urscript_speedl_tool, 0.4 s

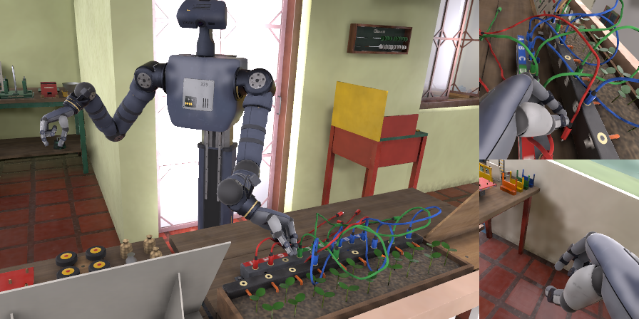R -629 396 1269, 5 92 -39, -84 -17 -52, 15, tips 15 25 124, 15 68 126, 6 43 74, -10 40 66, -21 39 59. L 156 532 856, 34 62 -71, -87 -7 -49, 0, tips 15 -44 125, 17 -54 126, 6 -45 65, -10 -41 58, -22 -41 53. Base. Camera 611, 1 32 95, 100 -4 0

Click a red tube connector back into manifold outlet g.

speedl(in_tool([0.000, 0.000, 0.000, 0.00, 0.00, 0.00]), a=5) # right
rq_move(215) # right
set_thumb([0.000, 0.000, 0.000]) # right
set_index([0.000, 0.000, 0.000]) # right
set_middle([0.000, 0.000, 0.000]) # right
set_ring([0.000, 0.000, 0.000]) # right
set_little([0.000, 0.000, 0.000]) # right
speedl(in_tool([-0.006, -0.005, 0.027, -0.06, -0.56, -0.47]), a=5) # left
rq_move(221) # left
set_thumb([-0.001, 0.029, 0.000]) # left
set_index([-0.004, -0.025, 0.002]) # left
set_middle([0.000, 0.005, 0.017]) # left
set_ring([0.000, 0.001, 0.003]) # left
set_little([-0.001, 0.003, 0.009]) # left
set_base([0.000, 0.000, 0.000])
